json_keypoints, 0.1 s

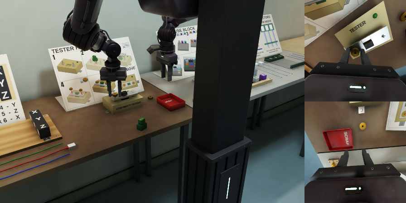R 445 -215 117, 0 0 -100, 100 -1 0, 42. L 482 48 81, 0 0 -100, -58 -81 0, 33. Base. Camera -576 530 602, 75 -49 -44, -55 -84 -1
{"right": {"points": [444.9, -214.4, 236.7, 413.5, -214.3, 116.8, 475.9, -214.8, 116.7]}, "left": {"points": [481.1, 47.7, 201.2, 466.1, 26.0, 81.1, 497.2, 69.2, 81.2]}, "base": [0.0, 0.0, 0.000]}

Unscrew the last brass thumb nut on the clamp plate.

{"right": {"points": [444.7, -214.4, 236.7, 413.4, -214.3, 116.8, 475.7, -214.9, 116.7]}, "left": {"points": [480.6, 47.8, 201.2, 457.2, 35.4, 81.2, 504.5, 59.7, 81.3]}, "base": [0.0, 0.1, 0.000]}
